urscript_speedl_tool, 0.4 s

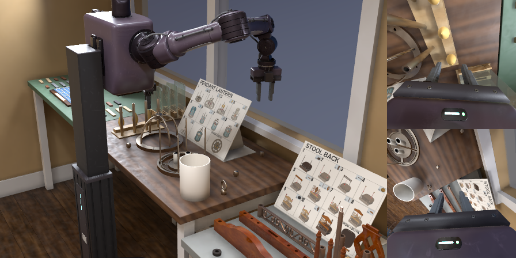R 280 624 1838, 0 100 0, 98 0 18, 38. L -238 868 2444, 0 100 0, -22 0 98, 50. Base. Camera 990, 0 38 92, 100 0 0

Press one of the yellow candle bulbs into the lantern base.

speedl(in_tool([0.000, 0.000, 0.000, 0.00, 0.00, 0.00]), a=5) # right
rq_move(168) # right
speedl(in_tool([-0.006, -0.002, 0.104, 0.02, 0.01, 0.00]), a=5) # left
rq_move(139) # left
set_base([0.000, 0.000, 0.000])
